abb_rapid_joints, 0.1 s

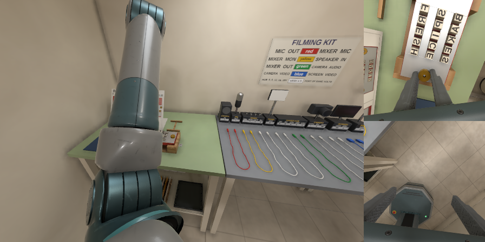R joints 117 29 -91 107 -64 95 -101, 514 -95 257, 0 0 -100, 0 -100 0, 128. L joints 153 35 107 107 27 36 -114, 208 735 77, -1 0 -100, -27 -96 0, 27. Torso joints 623. Base. Head 60 31. Camera 99 79 532, 43 74 -51, 86 -50 0
T_ROB_R: MoveAbsJ [117.1,29.1,-90.7,107.2,-63.7,94.7,-100.9], vmax, fine, tool0;
T_ROB_R: g_MoveTo 128.0;
T_ROB_L: MoveAbsJ [153.4,35.0,106.8,106.8,27.5,36.0,-114.3], vmax, fine, tool0;
T_ROB_L: g_MoveTo 26.8;
Set_torso [622.6];
Set_base [0.0,0.0,0.0];
Set_head [59.9,30.7];

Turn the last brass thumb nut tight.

T_ROB_L: MoveAbsJ [161.8,37.2,108.7,106.8,11.8,33.1,-137.3], vmax, fine, tool0;
T_ROB_L: g_MoveTo 18.1;
Set_base [0.1,0.0,0.0];
